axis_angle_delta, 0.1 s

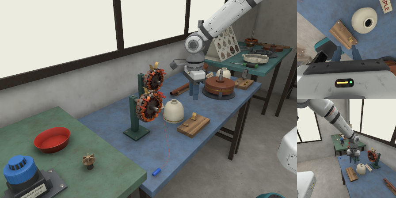R 509 240 892, -3 -6 -100, 91 -42 0, 32. Base. Camera 9 817 1267, 73 -50 -47, -57 -82 -2

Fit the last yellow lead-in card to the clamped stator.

position: 0.7 -2.1 -4.2; rotation: -0.06 0.00 1.00 22.5
